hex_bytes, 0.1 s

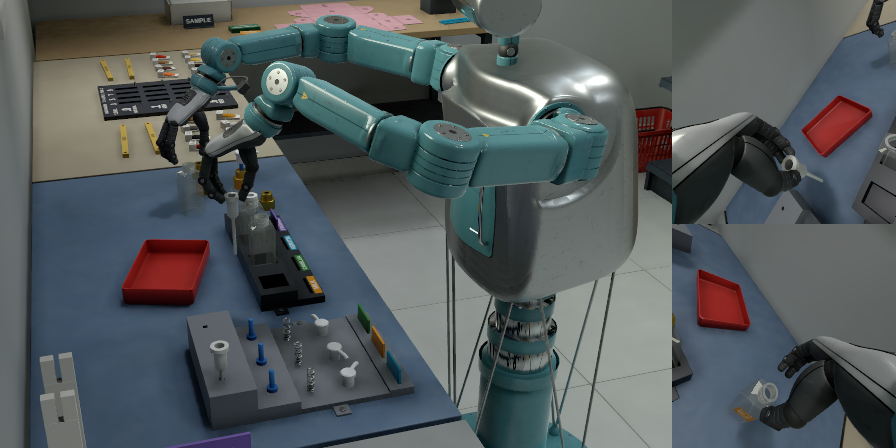R -320 699 1805, 0 100 0, -79 0 -61, 56, tips 15 11 124, 24 82 125, 7 82 125. L -177 607 1383, 0 100 0, 100 0 -5, 19, tips 15 -29 124, 24 -62 125, 7 -63 125. Base. Camera 839, 0 43 90, 100 0 0

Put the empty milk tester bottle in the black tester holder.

8008008008008008006A68008008008008008008008008009158387CC800800800F5A800800800800800800800800800800800800
